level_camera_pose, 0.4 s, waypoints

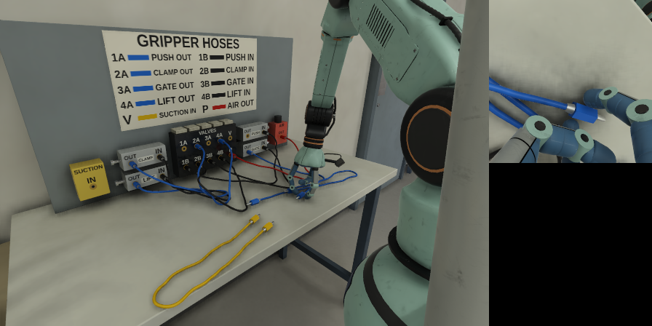R 188 399 734, -13 98 -14, -69 -20 -70, 34, tips 0 28 102, 20 12 147, -20 12 147. Base. Camera 413, 0 37 93, 100 1 0
R547600434487598486431480430034t500500500i500500500m500500500 B500500500

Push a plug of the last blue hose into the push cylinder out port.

R547600434487598486431480430018t500500499i486492496m508495500
